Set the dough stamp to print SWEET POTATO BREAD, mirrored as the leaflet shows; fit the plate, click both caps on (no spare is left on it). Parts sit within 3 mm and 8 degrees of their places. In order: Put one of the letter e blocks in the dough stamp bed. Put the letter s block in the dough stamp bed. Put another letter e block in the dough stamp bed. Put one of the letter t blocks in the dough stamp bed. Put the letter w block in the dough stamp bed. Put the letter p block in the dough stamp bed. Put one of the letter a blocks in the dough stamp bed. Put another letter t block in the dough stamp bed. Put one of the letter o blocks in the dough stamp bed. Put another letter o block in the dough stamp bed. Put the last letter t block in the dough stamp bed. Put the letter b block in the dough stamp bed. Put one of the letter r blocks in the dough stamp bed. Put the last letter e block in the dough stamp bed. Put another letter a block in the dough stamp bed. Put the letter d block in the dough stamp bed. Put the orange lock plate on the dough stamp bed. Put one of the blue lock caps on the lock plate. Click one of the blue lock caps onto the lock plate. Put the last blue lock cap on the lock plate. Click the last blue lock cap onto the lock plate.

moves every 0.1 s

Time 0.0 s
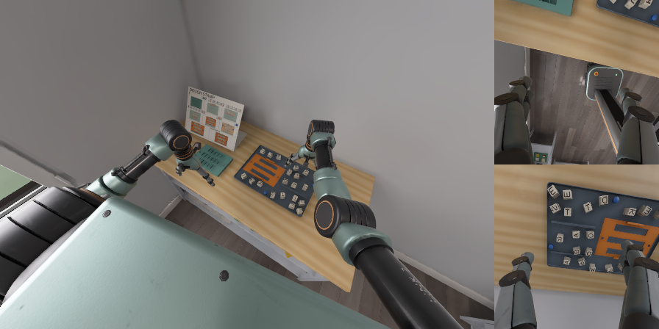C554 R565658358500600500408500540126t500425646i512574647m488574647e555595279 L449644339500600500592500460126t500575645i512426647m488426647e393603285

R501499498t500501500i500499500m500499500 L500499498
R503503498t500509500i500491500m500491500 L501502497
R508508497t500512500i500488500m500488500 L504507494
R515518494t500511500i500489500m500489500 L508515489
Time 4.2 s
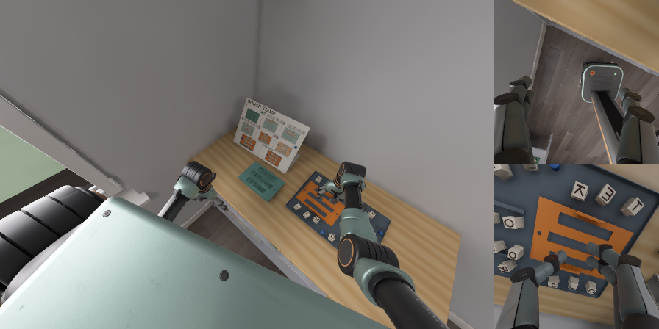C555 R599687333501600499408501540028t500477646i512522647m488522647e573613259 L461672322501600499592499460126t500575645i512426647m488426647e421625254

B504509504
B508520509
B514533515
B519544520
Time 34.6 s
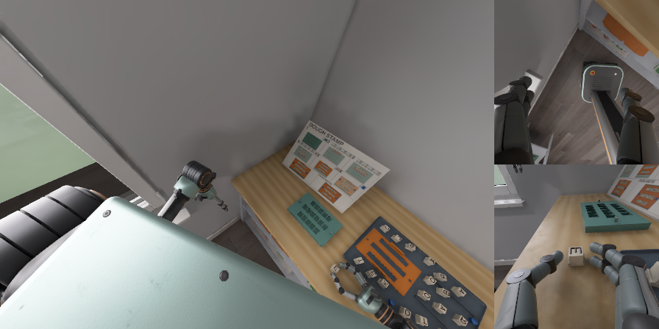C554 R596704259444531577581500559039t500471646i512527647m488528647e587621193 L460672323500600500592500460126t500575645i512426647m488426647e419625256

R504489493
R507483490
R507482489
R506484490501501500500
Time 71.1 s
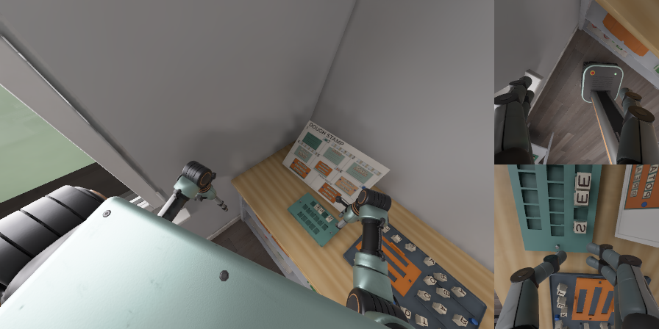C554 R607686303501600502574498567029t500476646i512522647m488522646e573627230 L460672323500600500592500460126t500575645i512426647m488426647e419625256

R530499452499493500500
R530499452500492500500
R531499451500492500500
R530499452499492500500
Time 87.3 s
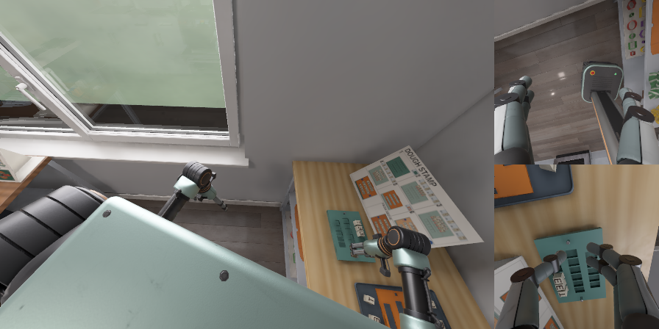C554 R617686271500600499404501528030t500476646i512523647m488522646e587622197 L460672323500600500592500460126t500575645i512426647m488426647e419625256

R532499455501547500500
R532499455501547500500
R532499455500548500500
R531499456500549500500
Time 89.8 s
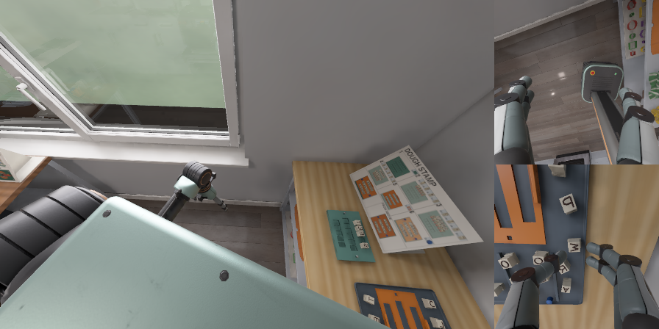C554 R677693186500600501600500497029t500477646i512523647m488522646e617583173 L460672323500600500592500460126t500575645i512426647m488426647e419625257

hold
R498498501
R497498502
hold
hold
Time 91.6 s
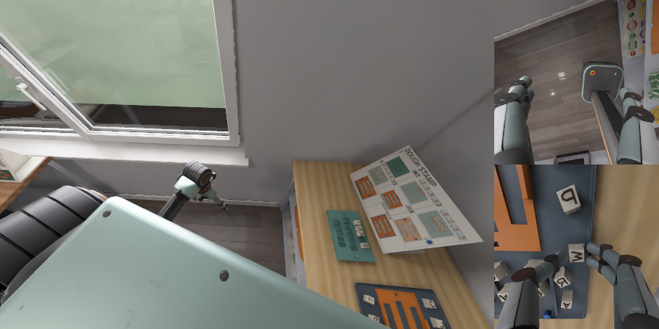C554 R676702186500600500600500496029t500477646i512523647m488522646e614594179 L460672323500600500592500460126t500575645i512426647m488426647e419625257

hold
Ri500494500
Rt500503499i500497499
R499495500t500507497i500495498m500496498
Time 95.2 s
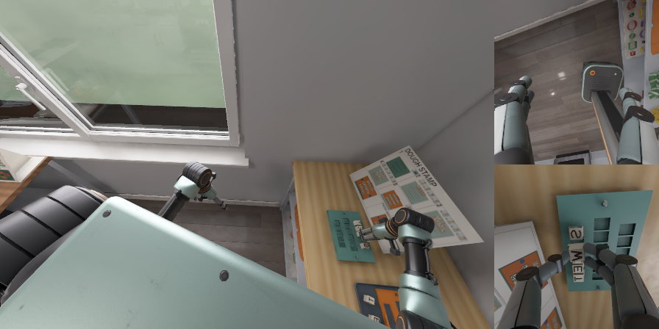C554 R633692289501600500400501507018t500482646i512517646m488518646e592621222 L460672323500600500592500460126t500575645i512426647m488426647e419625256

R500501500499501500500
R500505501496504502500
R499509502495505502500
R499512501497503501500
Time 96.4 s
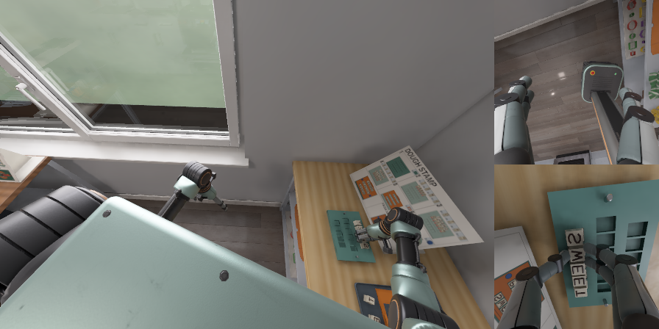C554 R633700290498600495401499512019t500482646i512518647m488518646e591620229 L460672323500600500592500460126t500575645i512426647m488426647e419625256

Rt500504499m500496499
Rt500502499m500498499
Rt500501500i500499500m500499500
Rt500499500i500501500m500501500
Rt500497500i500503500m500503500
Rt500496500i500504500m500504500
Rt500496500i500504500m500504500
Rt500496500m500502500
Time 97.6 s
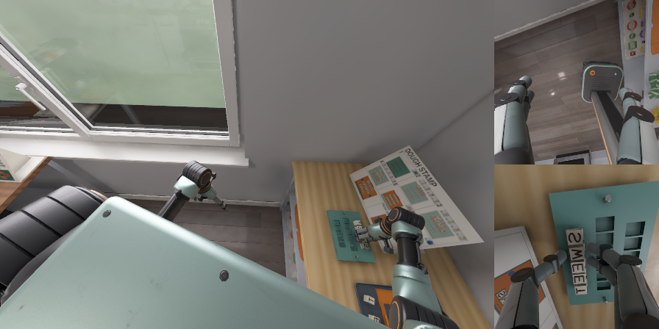C554 R633698289498600495401499512030t500476646i512523647m488523646e591621228 L460672323500600500592500460126t500575645i512426647m488426647e419625256

R504471490500505500500
R510468479501509500500
R516476465501512500500
R521486456501515500500
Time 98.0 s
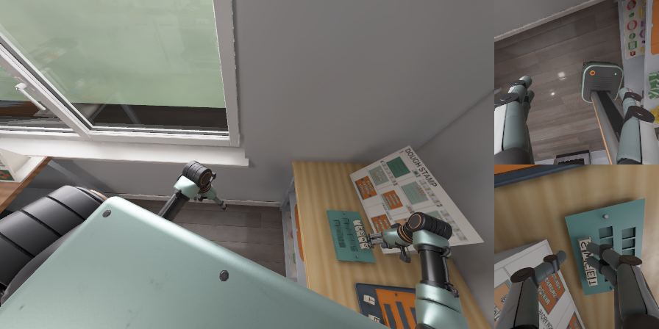C554 R638687279498600496403499526030t500476646i512523647m488523646e597619216 L460672323500600500592500460126t500575645i512426647m488426647e419625256

R524494452501517500500
R524498453501518500500
R524499451500520500500
R523499452500520500500
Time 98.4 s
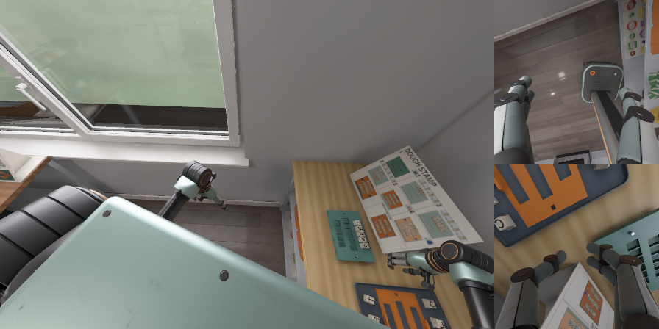C554 R648686259498600497414500551030t500476646i512523647m488523646e606611198 L460672323500600500592500460126t500575645i512426647m488426647e419625256

R523499453501520500500
R523499451501521499500
R524499450501522499500
R523499452501521499500
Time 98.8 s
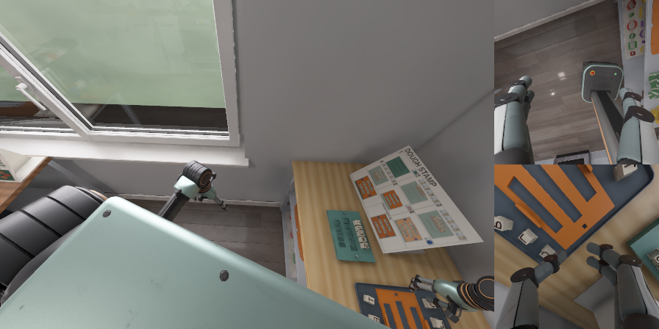C554 R658686239498600499434499575030t500476646i512523647m488523646e614597183 L460672323500600500592500460126t500575645i512426647m488426647e419625257

R523498453500520499500
R522498453500519499500
R522499453500518499500
R521500456500515499500
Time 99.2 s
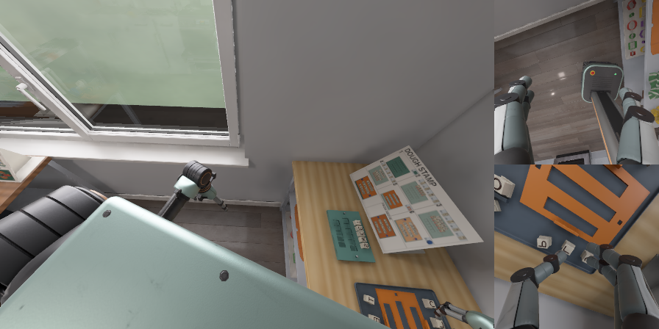C554 R668686219500600500457500590030t500476646i512523647m488523646e619583176 L460672323500600500592500460126t500575645i512426647m488426647e419625257

R520502459500513499500
R516505466500510499500
R512509474500508499500
R507511483500506500500
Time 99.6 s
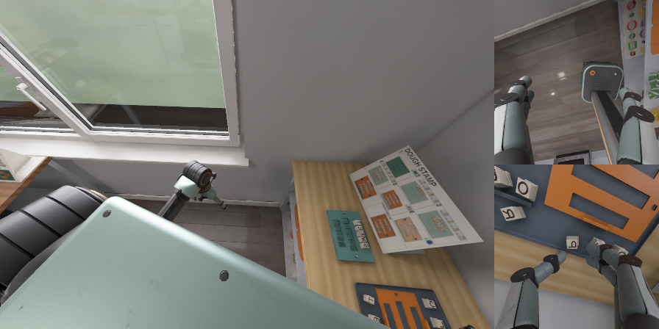C554 R675690206500600500470500595030t500476646i512523647m488523646e619582175 L460672324500600500592500460126t500575645i512426647m488426647e419625257

R503510491
R500507496500502500500
hold
hold
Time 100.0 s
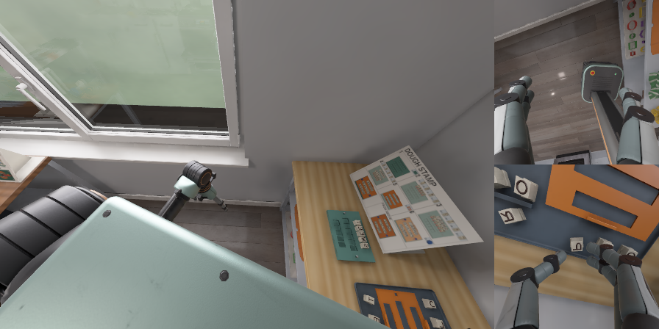C554 R675692205500600501473499596030t500476646i512523647m488523646e617587177 L460672323500600500592500460126t500575645i512426647m488426647e419625257

hold
R499503500
R499508500
R499514500
R499516500499500499500
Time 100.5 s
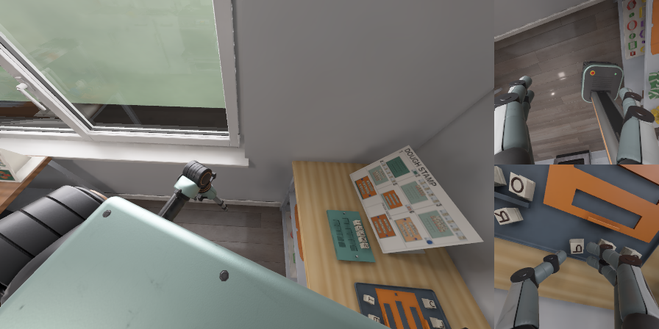C554 R675696205500600500473500596030t500476646i512523647m488523646e616591179 L460672323500600500592500460126t500575645i512426647m488426647e419625257

R499515500
R499511500
R499507500
R499504499500500500500
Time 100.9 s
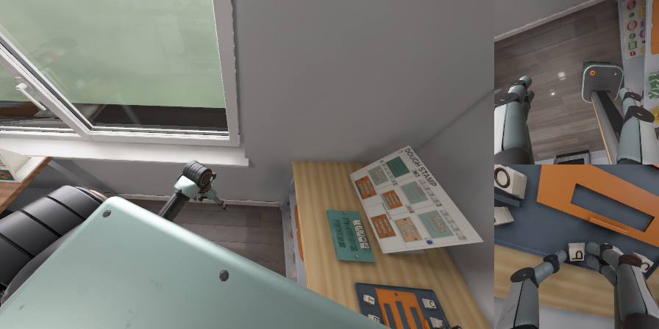C554 R675701205500600500473501596030t500476646i512523647m488523646e614597183 L460672323500600500592500460126t500575645i512426647m488426647e419625257

R499501500
hold
hold
R499499499
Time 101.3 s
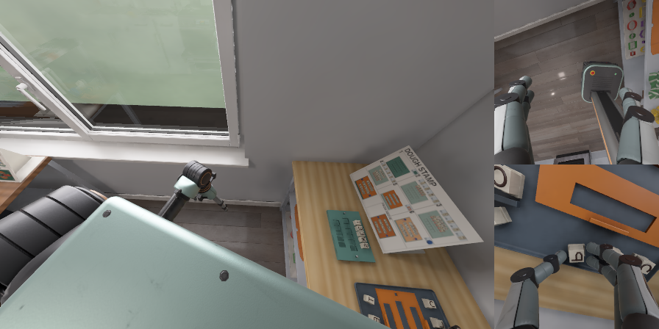C554 R675702205500600500473500596030t500476646i512523647m488523646e614597184 L460672323500600500592500460126t500575645i512426647m488426647e419625257

Rt500505500i500495500m500496500
Rt500506500
Ri500495500m500495500
Rt500502500i500499500m500499500
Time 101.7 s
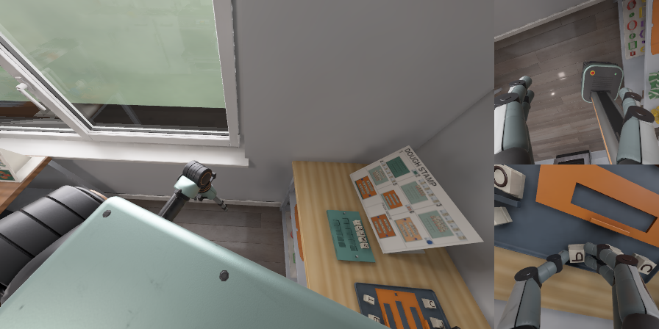C554 R675702205500600500473500596021t500481646i512518647m488519646e614597184 L460672323500600500592500460126t500575645i512426647m488426647e419625257

Rt500506498i500495499m500496499
Rt500511496i500492497m500493498
R499497500t500512495i500490496m500491497
R499491500t500510496i500492497m500492497
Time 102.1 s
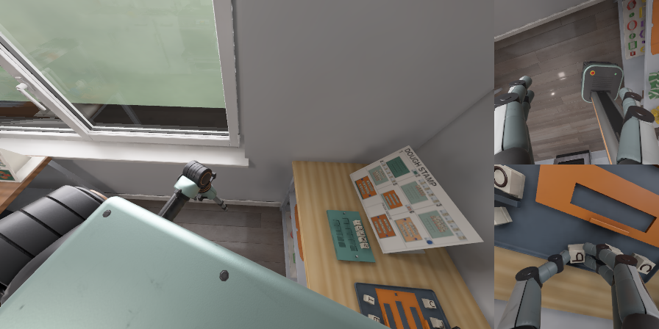C554 R675702205500600500473500596017t500483645i512517646m488518646e614597184 L460672323500600500592500460126t500575645i512426647m488426647e419625257

R499483500500501500500t500509497m500492498
R497471502500504500500m500493498
R493463508500509500500
R482469522500516500500
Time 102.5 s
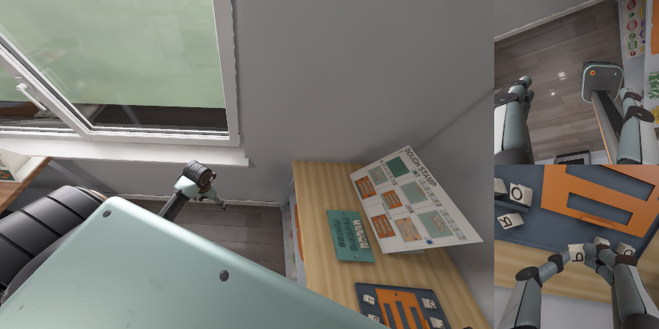C554 R674690207501600499482501598017t500483645i512517646m488518646e618586176 L460672324500600500592500460126t500575645i512426647m488426647e419625257

R472480535501522500500t500508497i500493498
R467489542501527500500m500494498
R467495542500529501500
R468498543500531501500
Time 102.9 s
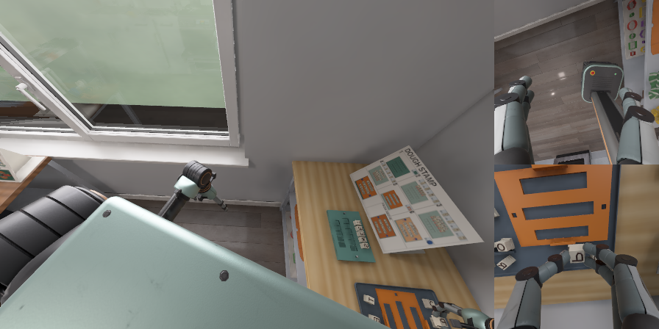C554 R661686225500600499521501598018t500483645i512517646m488518646e619581174 L460672323500600500592500460126t500575645i512426647m488426647e419625256

R468499543501533500500t500507497
R468499542501535500500
R467499543500536500500
R468499542500535500500
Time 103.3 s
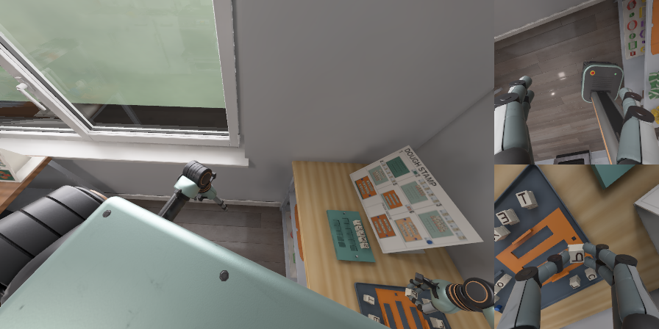C554 R648686243500600500565500576018t500482645i512517646m488517646e613595179 L460672323500600500592500460126t500575645i512426647m488426647e419625257

R467499543500535500500t500509497m500493498
R467499543500534500500i500492498
R468499542500533500500t500510497
R468499542501531500500
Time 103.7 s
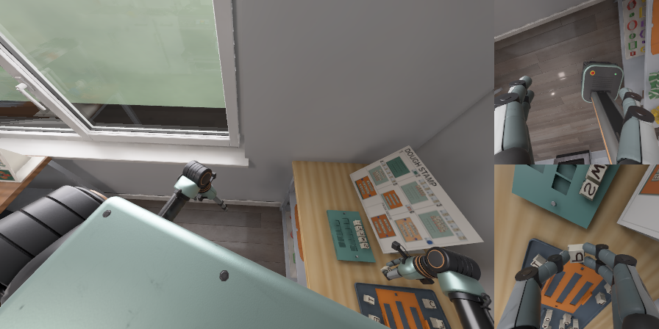C554 R635686261500600500593500536017t500483645i512517647m488517646e603611189 L460672323500600500592500460126t500575645i512426647m488426647e419625256

R468499541501529500500
R471501536500525500500t500508497i500493497m500494498
R476504531500520500500t500507498i500494498
R481507525500514500500t500506498m500495498
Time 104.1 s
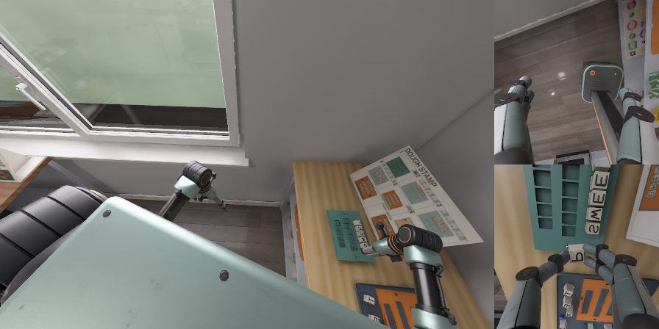C554 R624688276500600500600500503018t500483645i512517647m488517646e591622203 L460672323500600500592500460126t500575645i512426647m488426647e419625256

R486509517500510500500i500495498
R491509510500507500500t500506498m500496499
R496508504500504500500t500505498
hold
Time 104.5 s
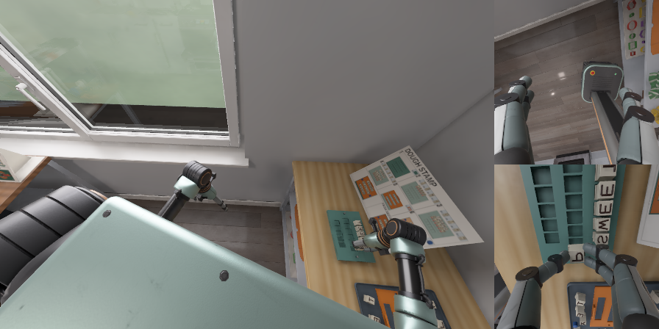C554 R621692280500600499600500494018t500482646i512517646m488518646e586625209 L460672323500600500592500460126t500575645i512426647m488426647e419625256

R499501499
Rt500507498
Rm500495498
Ri500494498
hold
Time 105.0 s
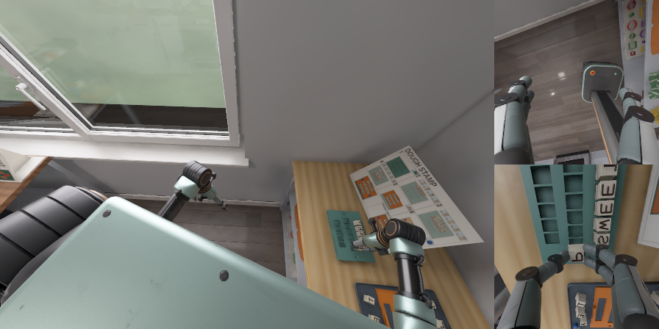C554 R621692280500600500600500494018t500482646i512517646m488517646e586625210 L460672323500600500592500460126t500575645i512426647m488426647e419625256

hold
R500500499
hold
R500499499
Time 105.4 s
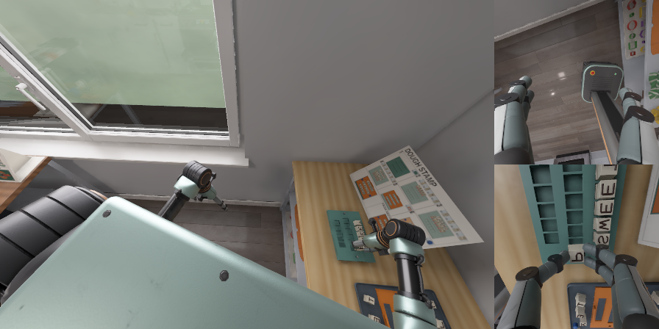C554 R621692280500600500600500494018t500482646i512517646m488517646e586625210 L460672323500600500592500460126t500575645i512426647m488426647e419625256

hold
hold
R499504500501501499500
R499509500501502499500
R499512500
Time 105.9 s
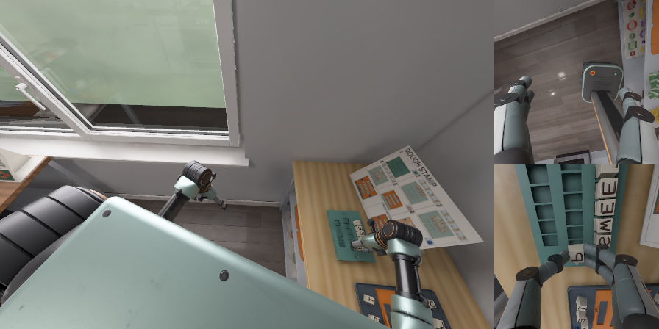C554 R621695280500600500600500492018t500482646i512517646m488517646e585625210 L460672323500600500592500460126t500575645i512426647m488426647e419625256

R499512500500501500500i500495499
R499512500
R499509499
R499506499m500496499
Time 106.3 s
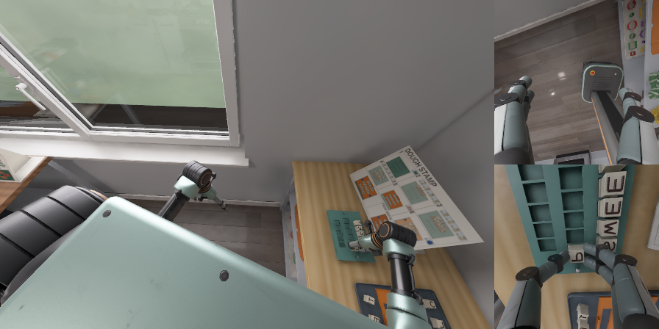C554 R621699281500600500600500492018t500482646i512517647m488517646e584625211 L460672323500600500592500460126t500575645i512426647m488426647e419625256

R499503499t500506498
R500501499
Rt500505498
Ri500495498
Rm500496499
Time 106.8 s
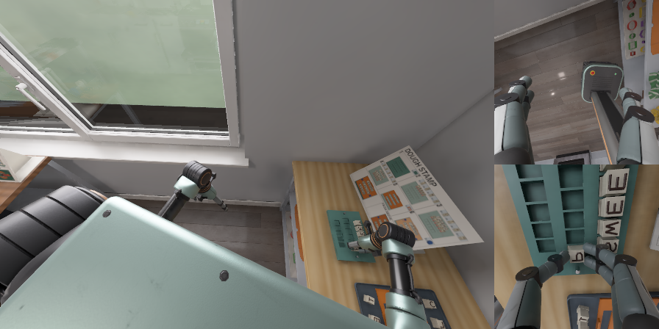C554 R621700281500600500600500492018t500482646i512517647m488518646e584626212 L460672323500600500592500460126t500575645i512426647m488426647e419625256

Rt500504499i500497499m500497499
Rt500501500i500499500m500499500
Rt500499500i500501500m500501500
Rt500498500i500502500m500502500
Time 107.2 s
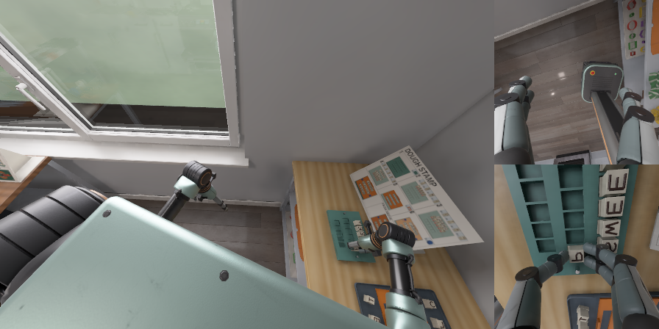C554 R621700281500600500600500492020t500481646i512518647m488518646e584626212 L460672323500600500592500460126t500575645i512426647m488426647e419625256

Rt500497500i500504500m500504500
Rt500496500i500504500m500504500
Ri500504500m500502500
Ri500502500m500501500
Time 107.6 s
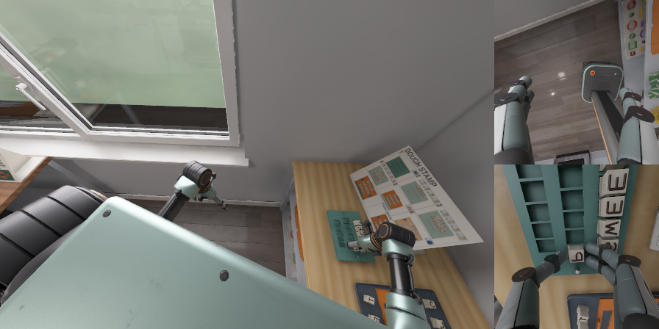C554 R621700281500600500600500492028t500477646i512522647m488522646e584626212 L460672323500600500592500460126t500575645i512426647m488426647e419625256

R499498499
R499492499
R501484498500501500500
R510475492500504500500
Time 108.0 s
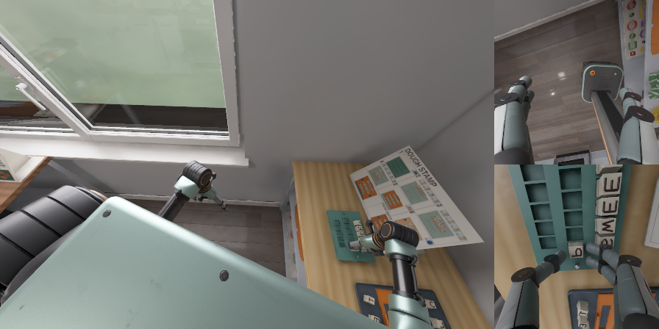C554 R621696280501600500600500491028t500477646i512522647m488522646e584625210 L460672323500600500592500460126t500575645i512426647m488426647e419625256

R519470485500508500500
R530476476500511500500
R539485469500514500500
R544492467500516500500
